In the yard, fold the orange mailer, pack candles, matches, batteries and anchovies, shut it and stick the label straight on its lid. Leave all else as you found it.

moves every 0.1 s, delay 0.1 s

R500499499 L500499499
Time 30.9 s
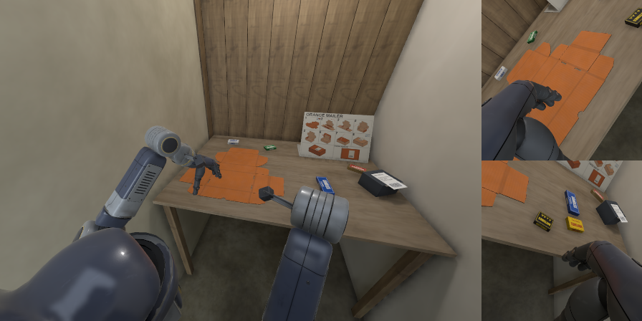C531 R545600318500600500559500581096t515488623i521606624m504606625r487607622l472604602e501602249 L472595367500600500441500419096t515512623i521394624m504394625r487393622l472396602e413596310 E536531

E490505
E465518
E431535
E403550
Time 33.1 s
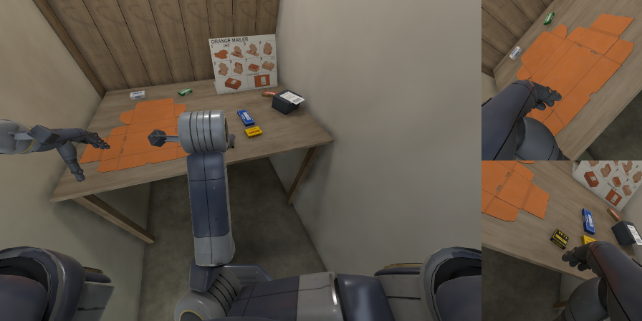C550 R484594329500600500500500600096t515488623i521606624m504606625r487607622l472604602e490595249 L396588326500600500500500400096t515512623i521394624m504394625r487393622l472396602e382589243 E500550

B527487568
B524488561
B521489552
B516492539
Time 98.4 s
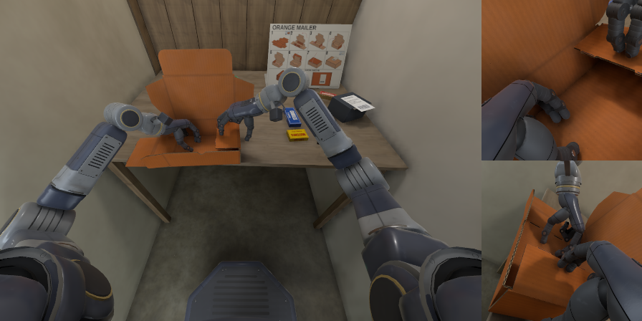C550 R497591357479598503404479516071t515504625i524588625m507592626r490540566l479540559e579587310 L457606362534594494466506406034t517479624i523431625m507428624r490458558l478459553e391591280 E500550

R496507507500490499500t500503500i500495500m500495500 Lt498504501i500493501m499496501r500502506l501501505
R497507506500491499500i500495500m500495500 Lt497504501m499495501r500501505l500501504
R498507504500494499500t500503500i500495500m500495500 Lt497505501i500498500
R499507502500496497500t500503500i500495500m500495500 Lt496506501m499494502r500500502l500500502
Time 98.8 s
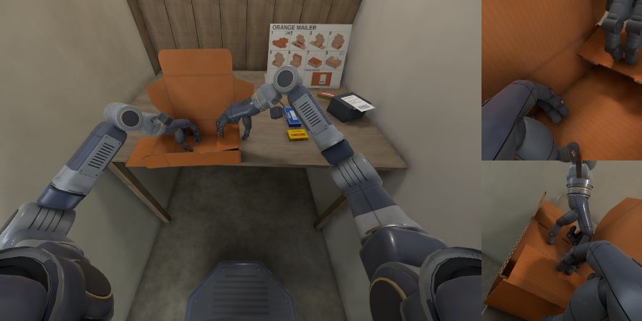C550 R495593359480598501402480502062t515507625i524582625m507585625r490540566l479540559e575586312 L457606362534594493466506406038t517479624i524424626m507427624r490460564l479461558e392591280 E500550

R500507501500497494500i500495500m500495500 Lt496507501
R500507500500498492500t500503500i499500500m499500500e498488505 L502510498t495507502m499493503r500500501
R501507500500499490500t500503500m500501500 L501501498t495508502
R501506500500500490500t500503500m500502500 L504494497498497498500t495509501m500492503
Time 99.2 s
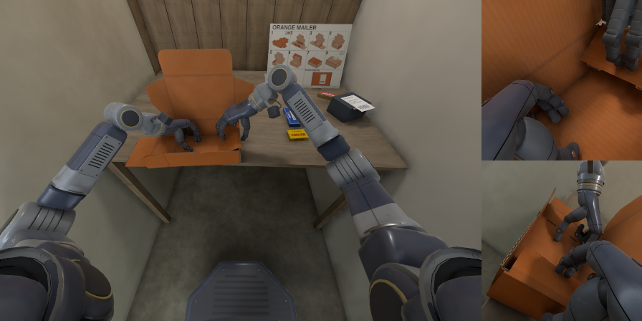C550 R496596359489599500401489498056t515510625i524580625m506582625r490540566l479540559e573581313 L458606361534594493466505406038t517479624i524424626m506426624r490460566l479461560e392590280 E500550

R501505499500500492500t500504500 L510492495495490494500m500493502
R502503498500500493500t500504500 L514490494493485491500t500501500m500498500
R503503498500500493500t500504500 L515490494493483490500t502496500m500503499
R503503499500500494500t500504500 L518493495493483489500m501505499e503503501
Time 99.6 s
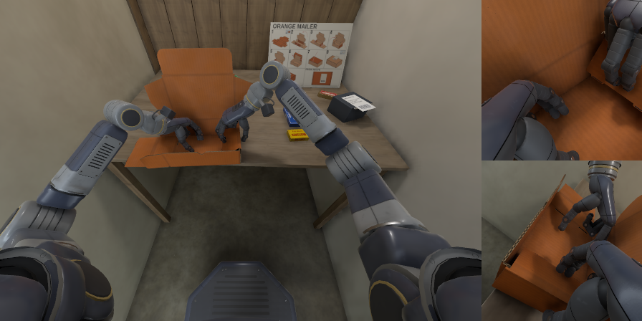C550 R497598359502600500400502498052t515515625i523581625m506584625r490540566l479540559e572578314 L463602359546588492485499401049t513486625i524424626m506420626r490460566l479461560e392591280 E500550

R503503499500500496500t500504499 L523497495493483488500t502497499
R503502499501500497500t500504499 L525500495494483487500m500502499
R504502499501500497500t500504500i501500500 L525501496496484488500
R504501499 L524500497497487491500
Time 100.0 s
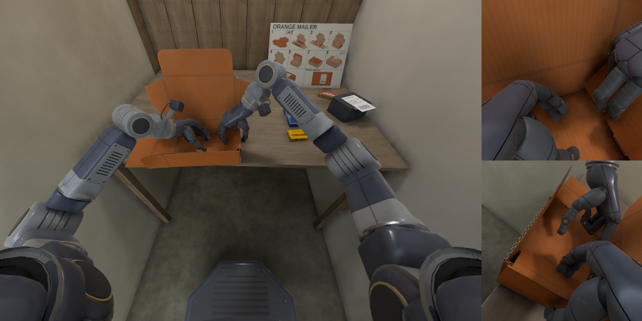C550 R498599359507600500400507498048t516520624i523582625m506584625r490540566l479540559e571577314 L474601357563578498509491401044t515483624i524424626m506424625r490460566l479461560e396596280 E500550

R504501499500500498500t499503500 L522500498498491494500
R504501499t499503500 L520501499499495496500
R503501499500500499500t500503500 L518502499e507500509
R503501499500500499500t500503500 L517503500e505498509
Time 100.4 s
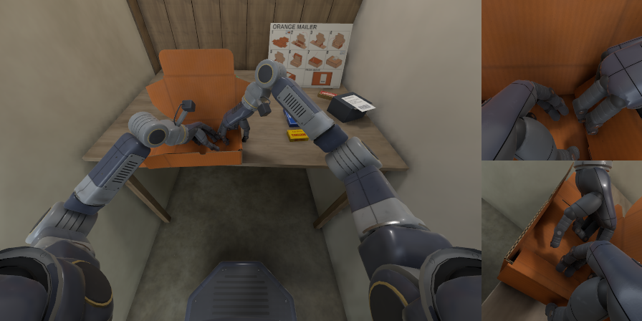C550 R499599359509600500400509498045t515523624i524582625m506584625r490540566l479540559e571576314 L483602357568574503517488402044t515483624i524424626m506424625r490460566l479461560e399598284 E500550

R504501499t500503500 L515504500
Rt500503500 L512504500
Rt500503500
R501500499t500503500 L502500499
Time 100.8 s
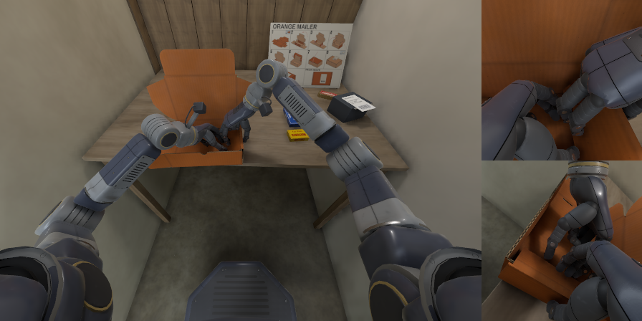C550 R500599359510600500401510498042t515526624i524582625m506584625r490540566l479540559e572576314 L487603357567574502517488402044t515483624i523424626m506424625r490460566l479461560e401598286 E500550

Rt501510497i499494499m500494499r500500499
Rt502523492i499487499m499487498r500500497l500500498
Rt504535485i498480497m499481496
Rm500486496r500500497l501500497
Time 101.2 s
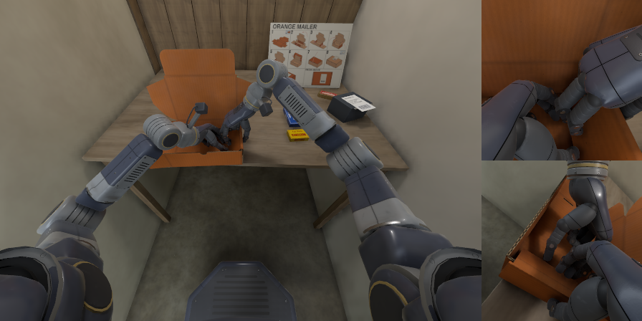C550 R500599359510599500401510498022t517536622i523574625m506572623r490541563l478540558e572576314 L487603357567574503517488402044t515483624i523424626m506424625r490460566l479461560e401598286 E500550

Rt502529486i499483496m500488496r500500497
R500499498t500526488i499483496m500490497l501501498
Ri499482495r500500497l500501498
Rt500526487i499482495m500489497l500500498
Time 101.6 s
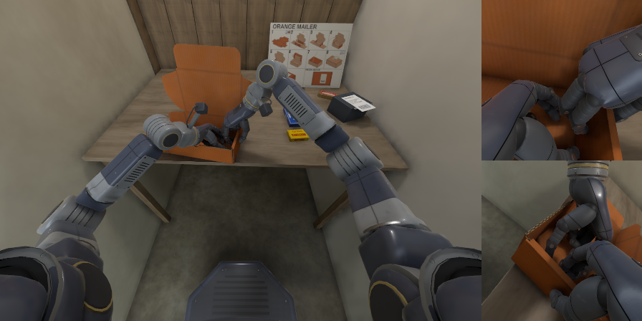C550 R500599358510600500401510498015t518540622i523571625m506568623r490541561l479540555e572576314 L487603357567574502517488402044t515483624i523424626m506424625r490460566l479461560e401598286 E500550

R501500499t500526487i499482495m500489497r500501497l500500498
Rt500526487l500501498
hold
Rt501526487i498484495m499492497r499500498l500501498
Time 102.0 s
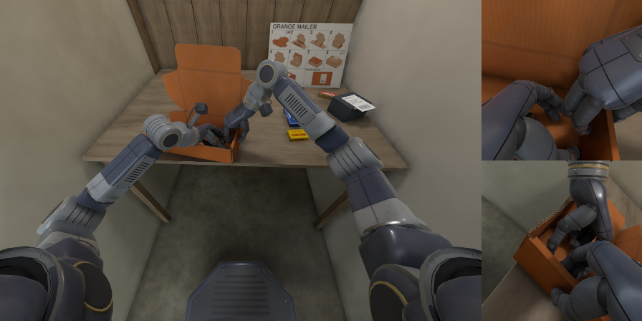C550 R500599358510599500401510498007t517543621i523567624m506563622r490543557l478541552e572576314 L487603357567574503517488402044t515483624i523424626m506424625r490460566l479461560e401598286 E500550

Ri498484495m499492497
Rt501525487
R501499499500500502500i499484495m500492497 L502499499
R502498499500500506500i499483495 L507499499
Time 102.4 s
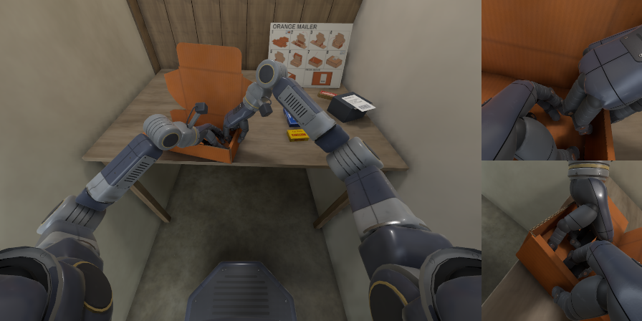C550 R500599358510599500401510498004t516545621i523566624m505562622r489543556l478542551e572577314 L487603357567574503517488402044t515483624i523424626m506424625r490460566l479461560e402598286 E500550

R503498499500500510500t500525487 L511499500
R503498499500500512500 L512500500
R502498499499500513500 L510500500
R502498499499500513500 L509500500
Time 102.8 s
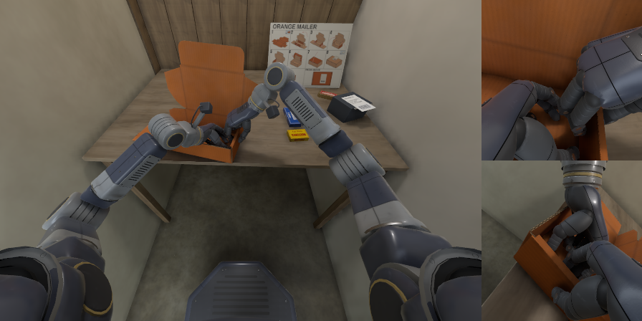C550 R501599358496600500400496498004t516543622i524564624m506560622r489543556l478542551e576583311 L491603357567574502517488402044t515483624i523424626m506424625r490460566l479461560e404597289 E500550

R502498500500500513500t501529484i498487495 L509500499
R501498499500500513500 L509500499
R500497499499501511500i498489496 L510501499t503501501
R499498499t501531483i498490496 L509501499t505501501
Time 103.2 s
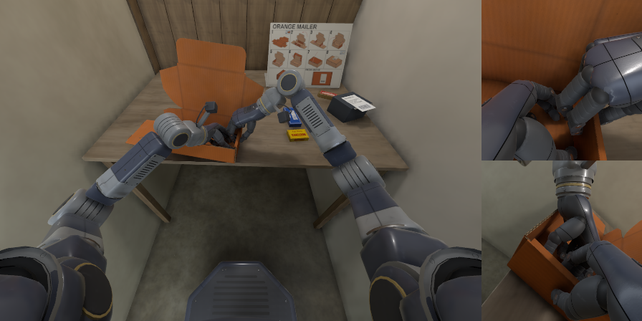C550 R501598359480598500402480498004t515541623i524561624m506559622r489544556l478542551e578589308 L494603358567574502517488402043t511482624i523424626m506424625r490460566l479461560e405597291 E500550

R498498498499500503500i499492497 L508501498t506501501
Rt503533482 L507501498t507501501
Ri499494498 L507501498
Lt508501501
